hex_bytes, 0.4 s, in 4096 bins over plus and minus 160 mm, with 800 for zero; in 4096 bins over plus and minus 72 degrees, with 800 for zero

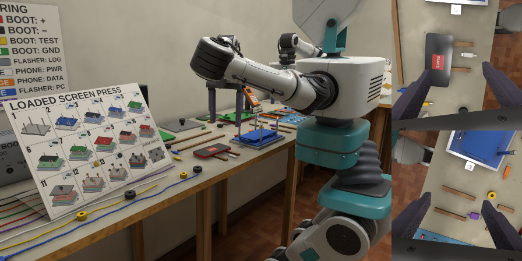R 386 249 1268, 0 100 0, -84 0 54, 89. L 101 262 994, 0 100 0, 84 0 -55, 89. Base. Camera 390, 0 28 96, 100 1 0

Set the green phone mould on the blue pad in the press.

8077FB8018008008004E78008008008028007F24EA800800977
